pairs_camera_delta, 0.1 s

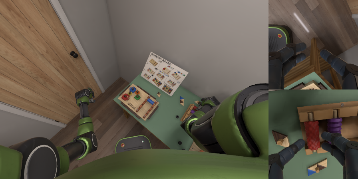R 612 169 995, -5 53 85, -65 63 -43, 31, tips 0 -25 145, 12 24 147, -12 23 147. L -384 87 989, 0 48 88, -13 -87 48, 27, tips 0 22 145, 12 -22 146, -12 -22 146. Base. Camera 1025, 0 -48 -87

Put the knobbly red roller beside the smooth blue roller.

R: position x=-1 y=+13 z=+22 rotation rx=+0.0 ry=+0.0 rz=+0.0 grip=+1 thumb thumb_x=+0 thumb_y=+0 thumb_z=+0 index index_x=+0 index_y=-1 index_z=+0 middle middle_x=+0 middle_y=-1 middle_z=+0 | L: position x=+0 y=+0 z=+0 grip=-1 thumb thumb_x=+0 thumb_y=+0 thumb_z=+0 index index_x=+0 index_y=+1 index_z=+0 middle middle_x=+0 middle_y=+0 middle_z=+0
